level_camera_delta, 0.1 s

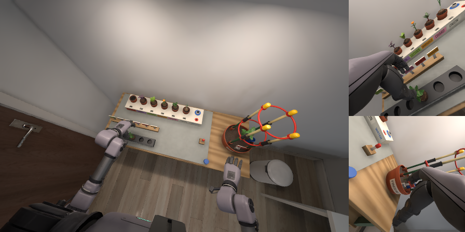R 333 753 -14, 55 83 11, 12 -21 97, 96, tips 15 -12 123, 26 105 124, 5 106 125, -16 106 122, -40 102 103. L -295 762 219, 0 100 0, -26 0 -97, 58, tips 15 -10 125, 24 -83 126, 5 -83 126, -14 -83 122, -36 -83 110. Base. Camera 923, 0 92 40, 100 0 0

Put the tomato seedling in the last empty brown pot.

R500500500500500500500 L484512482500498500499t500500500i500499500m500500500r500500500l500500500 B500500500
